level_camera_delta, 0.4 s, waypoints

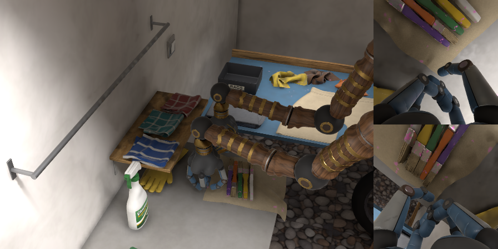R 133 1246 1515, 5 100 -4, -95 6 32, 23, tips 0 -18 165, -26 0 109, 0 25 179, 17 0 140. L 65 1247 1298, 8 100 -1, 96 -8 -28, 30, tips 0 19 167, -27 0 110, 0 -31 179, 15 0 140. Base. Camera 2206, -1 59 81, 100 1 0

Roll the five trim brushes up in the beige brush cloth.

R501500499502501498499t500500499i500500504m500500501r507500489 L499500500498501500501t500501501i500500504m500500500r506500490
